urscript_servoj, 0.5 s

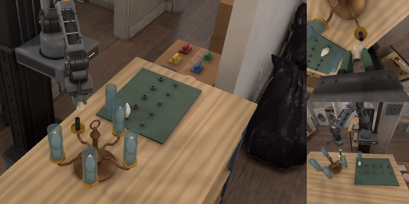R joints 39 28 99 0 53 0, 428 -293 234, 1 0 -100, -63 -78 -1, 26. Torso joints 588. Base. Camera 1191 -1239 1259, -33 69 -64, 87 49 9
servoj([0.6749, 0.4826, 1.7228, 0.0080, 0.9315, -0.0030])
rq_move(183)
set_torso([0.588])
set_base([0.000, 0.000, 0.0000])

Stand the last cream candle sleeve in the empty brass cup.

servoj([0.7054, 0.5484, 1.7122, 0.0027, 0.8755, 0.0039])
rq_move(197)
set_base([0.000, 0.000, 0.0003])
